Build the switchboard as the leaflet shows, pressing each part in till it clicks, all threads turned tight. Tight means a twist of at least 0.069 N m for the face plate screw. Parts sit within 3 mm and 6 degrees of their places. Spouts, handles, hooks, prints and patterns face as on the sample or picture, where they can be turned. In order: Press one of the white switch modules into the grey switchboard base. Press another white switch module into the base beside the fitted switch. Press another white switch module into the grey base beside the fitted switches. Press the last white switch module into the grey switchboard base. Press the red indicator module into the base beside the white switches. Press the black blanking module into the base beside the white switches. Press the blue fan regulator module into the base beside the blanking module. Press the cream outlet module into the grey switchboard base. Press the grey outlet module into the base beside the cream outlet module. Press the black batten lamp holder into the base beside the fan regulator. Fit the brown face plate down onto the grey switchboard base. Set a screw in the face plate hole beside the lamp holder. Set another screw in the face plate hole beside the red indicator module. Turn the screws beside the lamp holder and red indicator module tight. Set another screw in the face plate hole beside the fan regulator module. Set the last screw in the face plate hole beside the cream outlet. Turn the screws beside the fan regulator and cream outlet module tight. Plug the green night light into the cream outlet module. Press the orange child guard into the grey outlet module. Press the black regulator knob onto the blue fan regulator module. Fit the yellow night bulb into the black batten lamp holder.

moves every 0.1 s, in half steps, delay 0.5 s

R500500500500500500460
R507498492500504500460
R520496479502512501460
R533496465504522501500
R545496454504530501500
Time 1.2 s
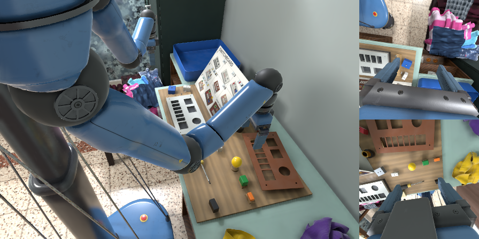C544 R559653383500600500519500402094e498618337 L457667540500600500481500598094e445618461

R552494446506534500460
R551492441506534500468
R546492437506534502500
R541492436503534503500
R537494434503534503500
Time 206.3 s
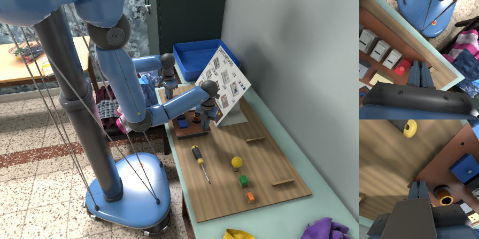C544 R527706445500600500418500557007e457655408 L482706503500600500446500584007e402654509

L500500500500610500500
L500500500500610500500
L500500500500610500500
L500500500500608500500
L500500500500608500500
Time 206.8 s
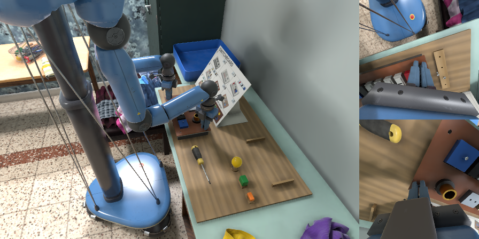C544 R527706445500600500424500565007e457655408 L482706503500600500536500593007e402654509

L500500500500610500500
L500500500500610500500
L500500500500608500500
L500500500500608500500
L500500500500608500500
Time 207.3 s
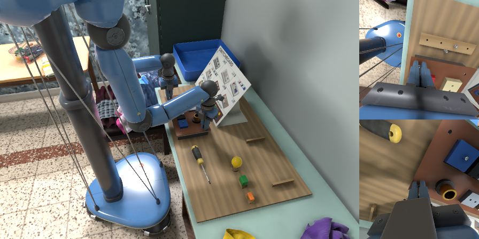C544 R527706445500600500424500564007e457655408 L482706503500600500599500515007e402654509

L500500500500582500500
L500500500500540500500
hold
hold
R500500500500500500506 L500500500500500500505
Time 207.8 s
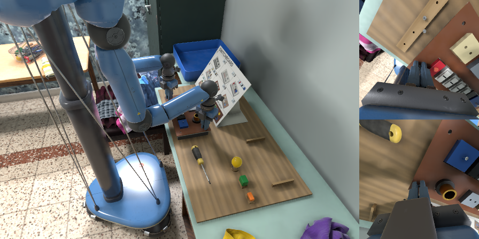C544 R527706445500600500423500564007e457655408 L482706503500600500563500422007e402654509

hold
hold
hold
hold
hold
R502500501500492500500 L500498500500496500500
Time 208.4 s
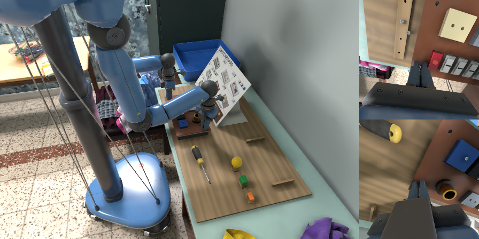C544 R527706445500600500423500564007e457655408 L482706503500600500529500404007e402654509

R502500501500454500500 L500484500500482500500
R500500500500414500500 L500472500500464500500
R498500499500396500500 L500480500500434500500
R498500499500392500500 L500494500500406500500
R500500500500390500500 L500498500500394500500
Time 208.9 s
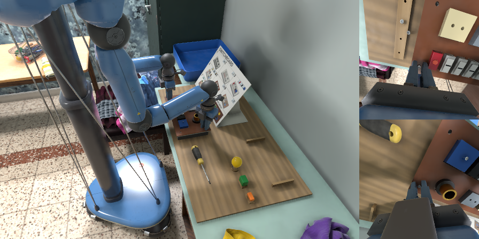C544 R527706445500600500423500564013e457655408 L482706503500600500529500404012e402654509

R500500500500390500500 L500500500500392500500
R500500500500392500500 L500500500500392500500
R500498500500394500500 L500500500500390500500
R501498498500404500500 L500500500500390500500
R500500500500418500500 L500500500500398500500
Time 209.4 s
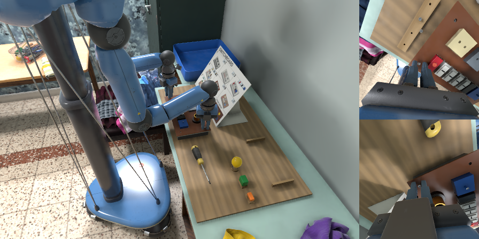C544 R527706446500600500400500494013e457655408 L482702503500600500571500430012e402654509

R500500500500442500500 L500500500500426500500
R500500500500466500500 L500500500500454500500
R500500500500484500500 L498512499500464500500
L498522499500468500500
L500518500499480502500
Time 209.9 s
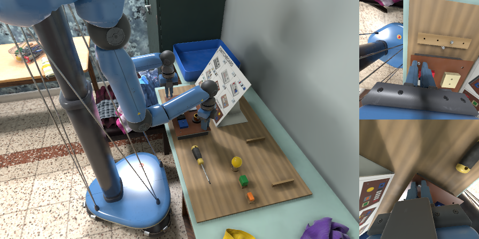C544 R527706445500600500458500409013e457655408 L482702503500600500593500536012e402654509

L502510501
L500504500
hold
R500498500500500500495 L498500499501500498495
hold
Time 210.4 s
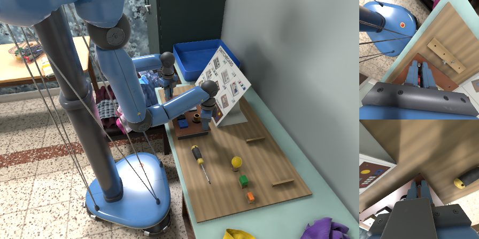C544 R527706445500600500481500402013e457655408 L481705503500600500572500570012e402654509

R500500500500500500495 L500500500500500500495
R500500500
R500500500500500500497
L500500500500500500497
R500500500500500500497
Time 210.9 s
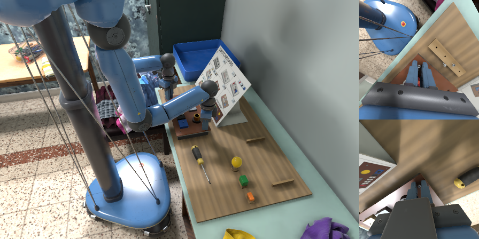C544 R527706445500600500481500402013e457655408 L482706503500600500569500572012e402654509

L500500500500500500497
R500500500500508500500 L500500500500508500500
R500500500500546500500 L500500500500546500500
R500500500500588500500 L500500500500588500500
R500500500500606500500 L500500500500606500500
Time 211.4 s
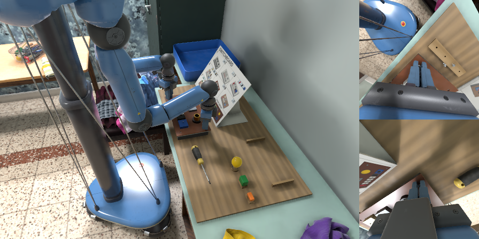C544 R527706445500600500481500402007e457655408 L482706503500600500569500572008e402654509

R500500500500608500500 L500500500500608500500
R500502500500608500500 L500500500500608500500
R500502500500610500500 L500500500500610500500
R500502500500610500500 L500500500500610500500
R500502500500610500500 L500500500500608500500
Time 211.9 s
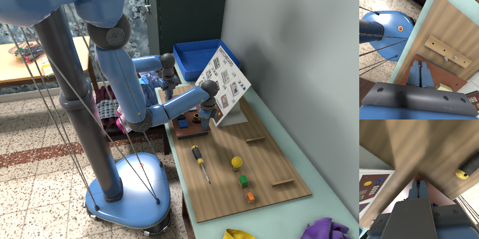C544 R527706445500600500448500414007e457655408 L482706503500600500590500544007e402654509

R500502500500608500500 L500500500500608500500
R501502498500600500500 L500500500500600500500
R501502498500562500500 L500500500500560500500
L500500500500520500500
hold
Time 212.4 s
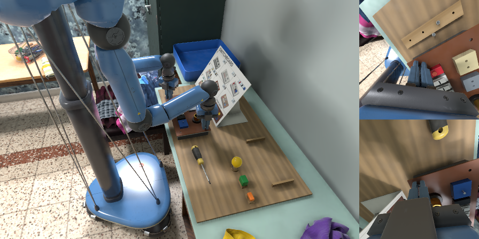C544 R527706446500600500401500512007e458655408 L482706503500600500577500436008e402654509

hold
R500502500500504500500
R500502500500506500500
R500502500498504499500
hold
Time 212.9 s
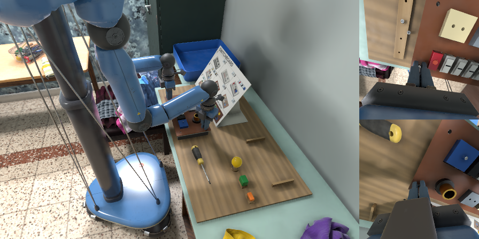C544 R527706446500600500424500565007e457655408 L482706503500600500530500405007e402654509

hold
R500502500500502500500
R500502500500506500500
hold
hold
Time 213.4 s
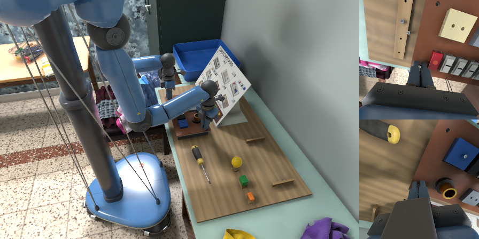C544 R527706446500600500426500567007e457655408 L482706503500600500530500404007e402654509

R500502500500500500506 L500500500500500500505
hold
hold
hold
hold
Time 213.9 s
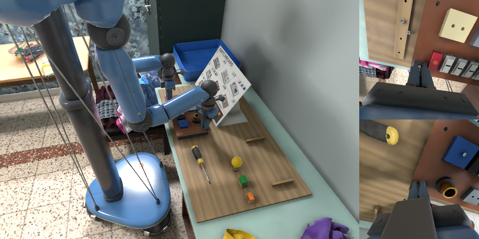C544 R527706446500600500428500570007e457655408 L482706503500600500530500404007e402654509

hold
R500500500500492500500 L500498500500498500500
R500500500500452500500 L500484500500484500500
R500500500500412500500 L500472500500464500500
R501500498500394500500 L500480500500434500500
R499500497500392500500 L500494500500406500500
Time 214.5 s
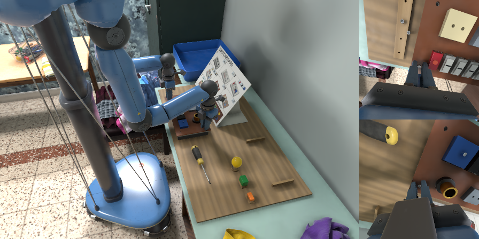C544 R527706446500600500429500570013e457655408 L482706503500600500530500404012e402654509

R498500499500392500500 L500498500500394500500
R500500500500390500500 L500500500500392500500
R500500500500390500500 L500500500500390500500
R500500500500392500500 L500500500500390500500
R500500500500398500500 L500500500500392500500
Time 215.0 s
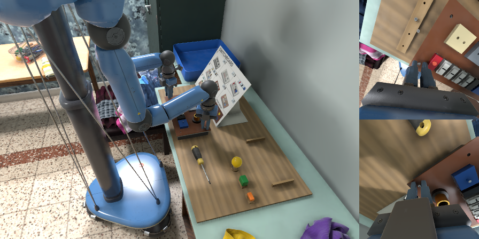C544 R527706445500600500400500501013e457655407 L482702503500600500571500430012e402654509

R500500500500406500500 L500500500500398500500
R502500501500432500500 L500500500499426502500
R502500501500462500500 L500502500499454502500
R500500500500484500500 L500512500500464500500
L500522500500468500500
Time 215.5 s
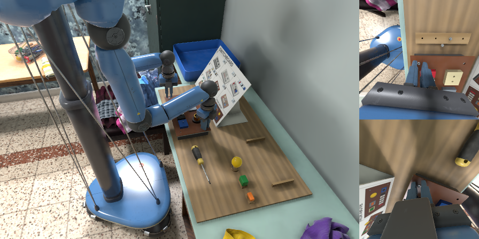C544 R527706445500600500440500420013e457655407 L482702503500600500599500516012e402654509

L498518499500480500500
R500500500500500500500 L500508500
L500504500
L500502500500500500500
hold
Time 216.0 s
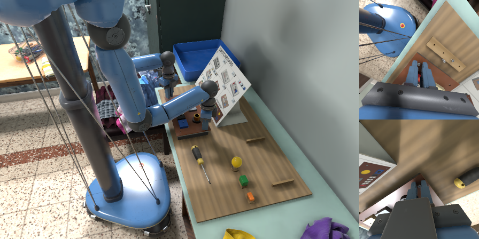C544 R527706445500600500481500402013e457655408 L482704503500600500573500568012e403654509

R500500500500500500495 L500500500500500500495
hold
R500500500500500500495
hold
L500500500500500500497
R500500500500500500497
L500500500500500500497
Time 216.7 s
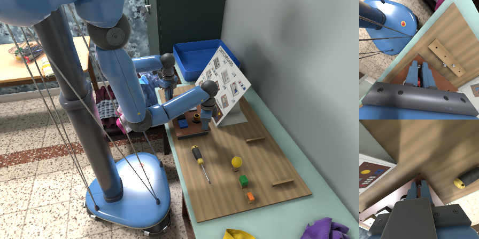C544 R527706445500600500481500402013e457655408 L482706503500600500569500572012e402654509

R500500500500500500497
R500500500500524500500 L500500500500526500500
R500500500500570500500 L500500500500570500500
R500500500500600500500 L500500500500598500500
R500500500500608500500 L500500500500608500500
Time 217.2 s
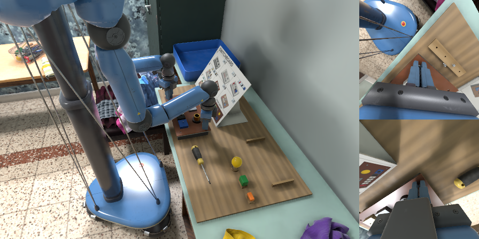C544 R527706446500600500481500402008e457655408 L482706503500600500569500572007e402654509

R500500500500608500500 L500500500500610500500
R500500500500608500500 L500500500500608500500
R500500500500610500500 L500500500500610500500
R500500500500610500500 L500500500500610500500
R500500500500608500500 L500500500500608500500
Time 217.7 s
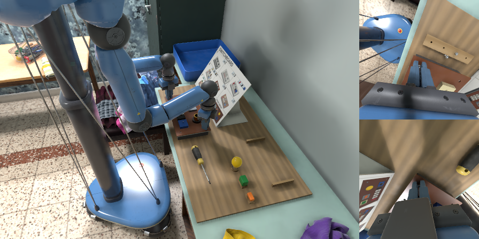C544 R527706445500600500440500420008e457655408 L482706503500600500594500535008e402654509

R500500500500608500500 L500500500500606500500
R500500500500582500500 L500500500500582500500
R500500500500538500500 L500500500500540500500
hold
hold
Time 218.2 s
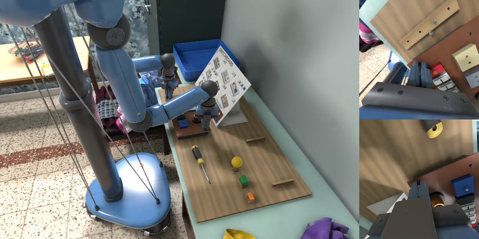C544 R527706445500600500401500512008e457655408 L482706503500600500577500436007e402654509

R500500500500504500500
R500500500500508500500
hold
hold
R502500501500504500500
